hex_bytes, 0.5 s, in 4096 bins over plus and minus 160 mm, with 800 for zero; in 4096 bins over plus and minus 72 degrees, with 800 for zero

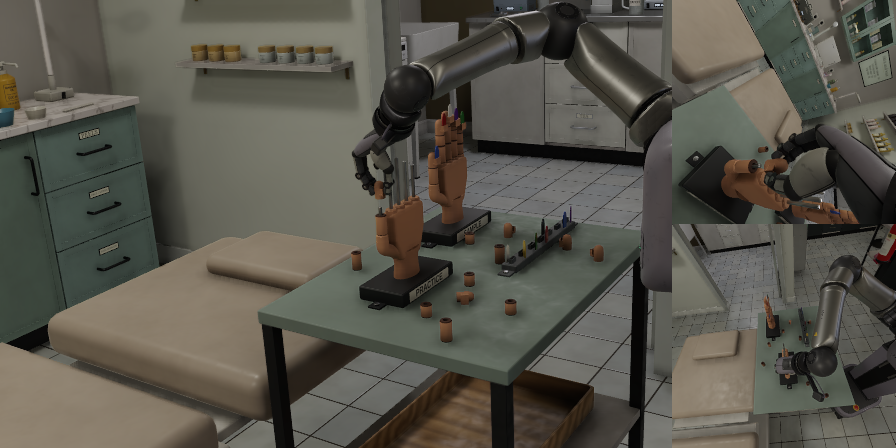R 39 406 1394, 17 97 17, -72 0 70, 15, tips 12 24 104, 20 51 105, 4 52 105, -9 36 46. Base. Camera 1468, -3 31 95, 100 8 0

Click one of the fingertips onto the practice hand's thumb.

80880282D7ED801800FF48088687CC7FD7D17F48007C77E1800800800800800800
